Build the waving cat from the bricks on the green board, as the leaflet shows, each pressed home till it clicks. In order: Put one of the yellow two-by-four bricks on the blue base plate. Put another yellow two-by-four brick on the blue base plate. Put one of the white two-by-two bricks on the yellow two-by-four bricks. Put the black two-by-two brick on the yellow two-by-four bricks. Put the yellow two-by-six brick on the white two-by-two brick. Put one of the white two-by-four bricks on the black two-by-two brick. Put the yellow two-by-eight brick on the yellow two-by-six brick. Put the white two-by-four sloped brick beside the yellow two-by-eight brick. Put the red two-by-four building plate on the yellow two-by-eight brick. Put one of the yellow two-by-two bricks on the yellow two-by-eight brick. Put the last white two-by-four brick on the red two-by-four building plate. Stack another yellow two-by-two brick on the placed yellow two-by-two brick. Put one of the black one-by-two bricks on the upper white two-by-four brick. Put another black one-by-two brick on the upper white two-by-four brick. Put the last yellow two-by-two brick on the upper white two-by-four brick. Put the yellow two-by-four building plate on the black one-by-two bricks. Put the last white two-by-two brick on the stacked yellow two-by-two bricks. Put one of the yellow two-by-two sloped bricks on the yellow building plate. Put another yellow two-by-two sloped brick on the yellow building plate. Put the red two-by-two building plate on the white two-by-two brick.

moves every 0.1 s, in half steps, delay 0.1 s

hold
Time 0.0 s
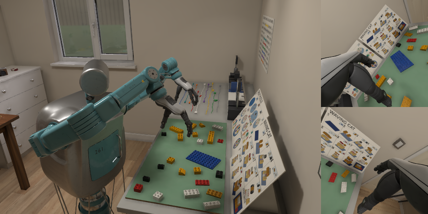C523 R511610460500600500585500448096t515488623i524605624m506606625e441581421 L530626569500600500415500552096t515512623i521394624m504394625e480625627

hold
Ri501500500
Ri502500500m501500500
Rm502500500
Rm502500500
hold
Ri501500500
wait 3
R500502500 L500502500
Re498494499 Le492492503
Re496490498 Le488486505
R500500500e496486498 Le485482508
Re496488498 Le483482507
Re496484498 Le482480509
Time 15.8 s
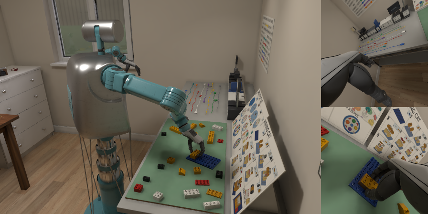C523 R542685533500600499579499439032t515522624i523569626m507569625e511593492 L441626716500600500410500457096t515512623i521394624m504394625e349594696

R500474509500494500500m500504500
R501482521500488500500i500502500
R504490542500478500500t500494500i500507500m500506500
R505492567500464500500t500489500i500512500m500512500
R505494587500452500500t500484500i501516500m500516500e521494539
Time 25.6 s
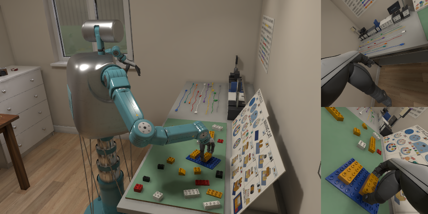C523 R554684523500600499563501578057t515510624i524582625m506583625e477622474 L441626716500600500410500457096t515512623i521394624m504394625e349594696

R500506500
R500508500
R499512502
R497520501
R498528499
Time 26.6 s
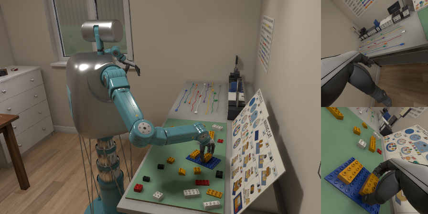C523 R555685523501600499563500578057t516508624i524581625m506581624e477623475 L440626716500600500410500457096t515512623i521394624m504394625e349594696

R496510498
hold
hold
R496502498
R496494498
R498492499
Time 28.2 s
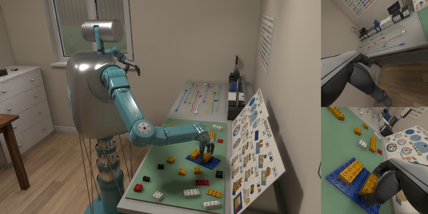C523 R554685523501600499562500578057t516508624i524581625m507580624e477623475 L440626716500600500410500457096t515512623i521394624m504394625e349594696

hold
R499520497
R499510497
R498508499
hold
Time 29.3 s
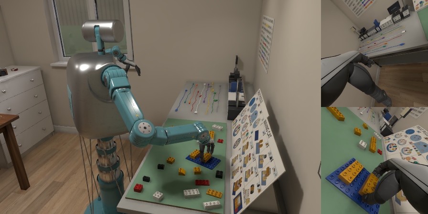C523 R554684523500600499562501578057t516508624i524581625m506581625e477622474 L441626716500600500410500457096t515512623i521394624m504394625e349594696

R500504500
R500506500
R500508500
R500510500
R500512500
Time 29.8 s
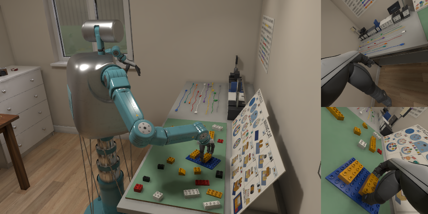C523 R554685523500600499563501578057t516508624i524581625m506581625e477622474 L441626716500600500410500457096t515512623i521394624m504394625e349594696

R500520500
R500528500
R498528499
hold
R497512501
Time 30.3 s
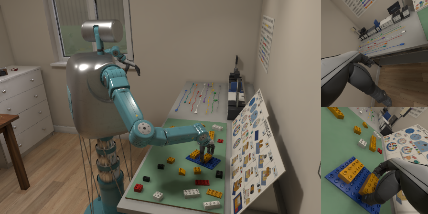C523 R555686523501600499563500578057t516508624i524580625m507580624e477623475 L440626716500600500410500457096t515512623i521394624m504394625e349594696

R497504501
R498504499
hold
R497504501
hold
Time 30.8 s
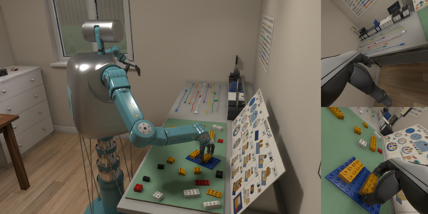C523 R554686523500600499563501578057t516508624i524581625m506581625e477623475 L441626716500600500410500457096t515512623i521394624m504394625e349594696

hold
R500502500t500516499i500494500m500493499
R500500500t501500500i500499500m500499500
Rt500499500i500501500m500501500
R500498500t500499500i500501500m500501500
R498482499t500499500i500502500m500502500
R498466499t499506500i500498500m500498500
R490468493t500518499i500492500m500493499
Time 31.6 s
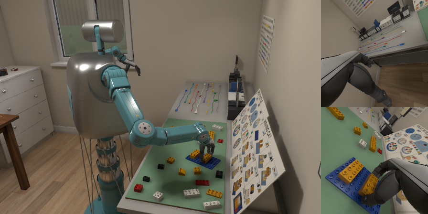C523 R554684523500600499563501578062t516505624i524583625m506583625e477622474 L441626716500600500410500457096t515512623i521394624m504394625e349594696

R482482482502502501500t501527497i499487499m500488498
R473494473t501528495i499485498m500486497
R471500473502502501500t499497501i500500501m500499501
R480502481
R493502492499502502500t499486503i501506501
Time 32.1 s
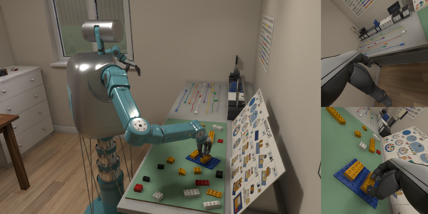C523 R549680518500600500564500577022t516532622i523569624m506570623e473617468 L441626716500600500410500457096t515512623i521394624m504394625e349594696

hold
hold
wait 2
R497500501
R497506501
R500514500
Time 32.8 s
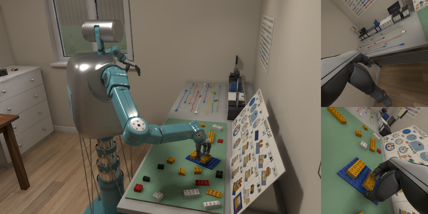C523 R548680517499600500565501576041t515518625i524575625m506575625e472617468 L441626716500600500410500457096t515512623i521394624m504394625e349594696

R500520500
R500522500
R498526499
R498532499
R497532496i500503501m500503502
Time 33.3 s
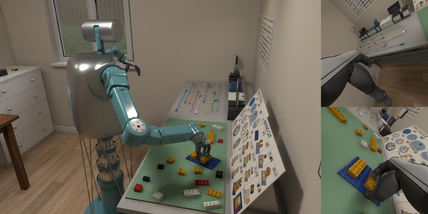C523 R549683518501600501564499576039t515518625i524573624m506573624e472619469 L440626716501600500410500457096t515512623i521394624m504394625e349594696

R496528494
R497512492496500505500i500506502m500506503
R496496494i500507502m500506503
R498486495m500506503
R501482498
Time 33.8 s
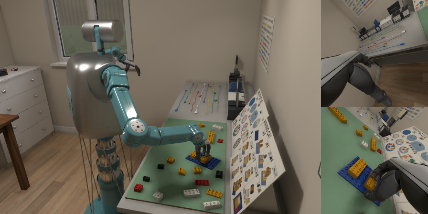C523 R548682517501600501564499577041t515518625i524575626m507575625e471618468 L441626716500600500410500457096t515512623i521394624m504394625e349594696

R500486500m500499500
Ri500498499m500497499
hold
Ri500498499
Ri500499500
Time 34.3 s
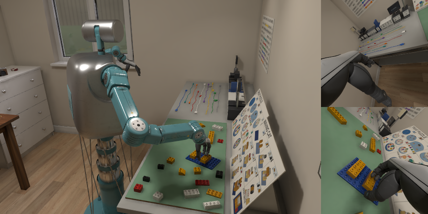C523 R548680517500600500564501576042t515518625i524576625m507576626e472616467 L441626716500600500410500457096t515512623i521394624m504394625e349594696

R499502497
R495502491
R495506488
R496510494
R499516497
R500520500
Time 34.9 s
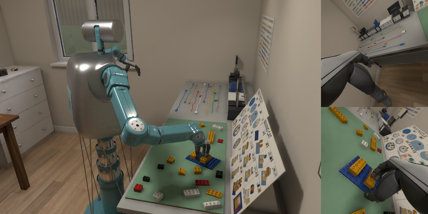C523 R547681516500600500564500577042t515518625i524575625m507575625e471617467 L441626716500600500410500457096t515512623i521394624m504394625e349594696

R499526497m500501500
R499536497
R497540496
Ri500504501m500504501
R495528493i500506502m500505502
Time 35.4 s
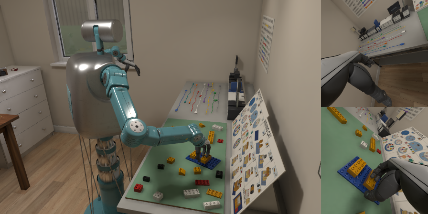C523 R548682517502600502564497576038t515518625i524571624m506572624e470618468 L440626716501600500410500457096t515512623i521394624m504394625e349594696

R493508492i500508502m500506502
R495494493i500508502m500506502
R497490496m500505502
R500488500m500503501
R500492500i500498500m500498500
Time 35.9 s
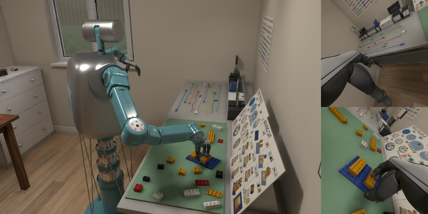C523 R547681516500600500564500576045t515518625i524579626m506579626e470617467 L441626716500600500410500457096t515512623i521394624m504394625e349594696

Ri500497500m500497499
Rm500497499
hold
R499498502t500498500i500501500m500501500
R501494516500498500500
R503490535500494500500
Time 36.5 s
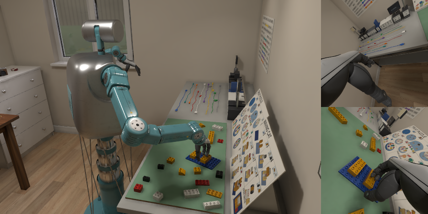C523 R547680516500600500564501576043t515518625i524576626m506576625e471616467 L441626716500600500410500457096t515512623i521394624m504394625e349594696

R508488566500488500500
R509490591500484500500
R512494613500480500500
R513496620502478501500
R514498622503478499500
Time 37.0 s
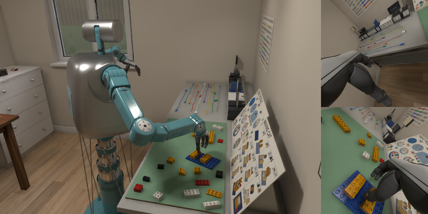C523 R549678534500600499555501583045t515516625i524577626m506577625e479621474 L441626716500600500410500457096t515512623i521394624m504394625e349594696

R511498619501480498500
R508500602501482498500
R508502580500486500500
R506506556500490500500
R504510538500492500500
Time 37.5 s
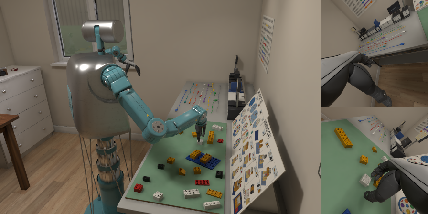C523 R552677562500600500540500592045t515516625i524577626m506577626e490629493 L441626716500600500410500457096t515512623i521394624m504394625e349594696

R502508519
R501502507
hold
hold
R501516498
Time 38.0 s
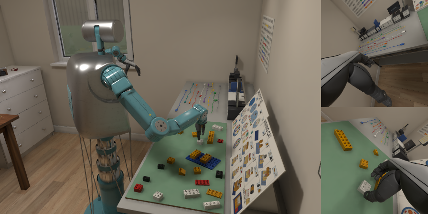C523 R553679567500600500537501593045t515516625i524577626m506577626e492631497 L441626716500600500410500457096t515512623i521394624m504394625e349594696

R503532499
R500540500
R500534500t500503500i500495500m500497500
R500522500501500498500t500505500i500493500m500495500
R500510500t500505500m500495500
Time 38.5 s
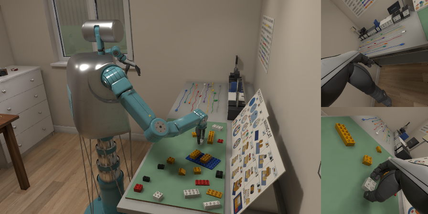C523 R553686567500600500537500593042t515518625i524575626m506576626e491633499 L441626716500600500410500457096t515512623i521394624m504394625e349594696

Rt500505500i500493500m500495500
Rt500505500i500493500m500495500
Rt500504500i500493500m500495500
Rt500500499i500497499m500495500
Rm500494500
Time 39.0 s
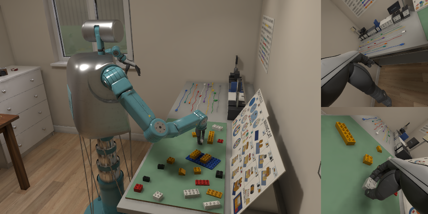C523 R553687567501600500537500593029t515523625i524566626m506568626e491633499 L441626716500600500410500457096t515512623i521394624m504394625e349594696

R500496500t501507499i499494499m500498499
R500484500t502519496i499490498m500495497
R499468497t502529492i498486496m499491495
R498464486502504501500t503530491i497484495m499489495
R494468466503508504500
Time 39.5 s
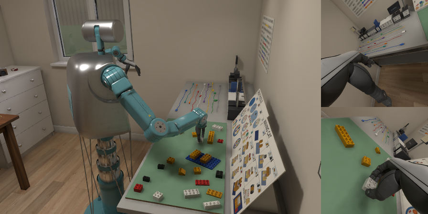C523 R553682567501600500537500593026t515524624i524565626m506566625e491632498 L441626716500600500410500457096t515512623i521394624m504394625e349594696

R489474432504514506500m500488496
R485474404504520506500
R481476384505524507500i498483494
R480478377505526509500
R480482381505526509500e448452424
